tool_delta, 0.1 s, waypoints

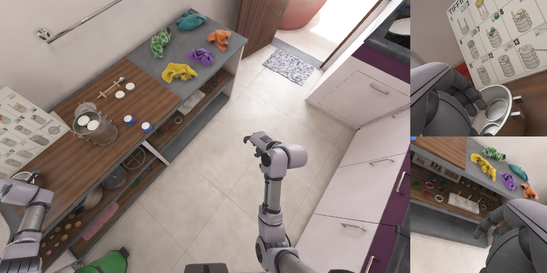R 212 681 210, -1 100 2, -46 -2 89, 39, tips 15 10 124, 24 84 126, 5 43 74, -11 40 66, -27 37 59. L -841 762 56, -32 95 6, 93 32 -16, 32, tips 15 -23 124, 23 -71 125, 5 -71 125, -13 -71 121, -33 -71 109. Base. Camera 856, 0 93 36, 100 0 0

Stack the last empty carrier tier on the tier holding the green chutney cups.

R500500500500500499501t500500500i500500500m500500499r500500499l500500500 L500511533500500500499t500500500i500500500m500501500r500500500l500499500 B500500500
